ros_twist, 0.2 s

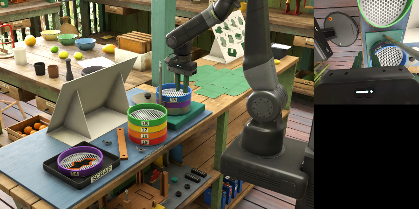R 426 -52 195, 0 -1 -100, 100 -7 0, 25. Camera -261 1218 796, 49 -77 -42, -84 -54 0

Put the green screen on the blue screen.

twist: {linear: {x: -0.012, y: 0.235, z: 0.026}, angular: {x: 0.00, y: 0.00, z: 0.00}}
gripper: {position: 0.025}
